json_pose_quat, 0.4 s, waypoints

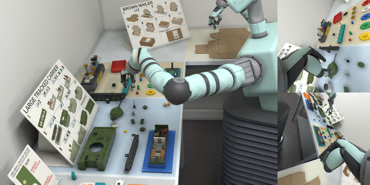R 390 -349 201, 0 0 -100, 53 85 0, 0, tips 17 37 68, 14 40 105, 5 36 63. L 575 302 144, 1 6 -100, -96 26 0, 17, tips 13 -18 104, 13 -60 106, 5 -37 62. Base. Camera -158 1422 919, 45 -73 -52, -88 -47 -9
{"right": {"position": [0.390, -0.349, 0.201], "rotation": [0.000, 0.276, 0.961, 0.002], "gripper": 0.000, "thumb": [0.017, 0.037, 0.068], "index": [0.014, 0.040, 0.105], "middle": [0.005, 0.036, 0.063]}, "left": {"position": [0.575, 0.302, 0.144], "rotation": [0.023, -0.607, 0.794, 0.020], "gripper": 0.017, "thumb": [0.013, -0.018, 0.104], "index": [0.013, -0.060, 0.106], "middle": [0.005, -0.037, 0.062]}, "base": [0.000, 0.000, 0.000]}

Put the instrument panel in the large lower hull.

{"right": {"index": [0.014, 0.040, 0.104]}, "left": {"position": [0.701, 0.271, 0.103], "rotation": [0.033, -0.783, 0.620, 0.043], "gripper": 0.018, "middle": [0.005, -0.037, 0.063]}}
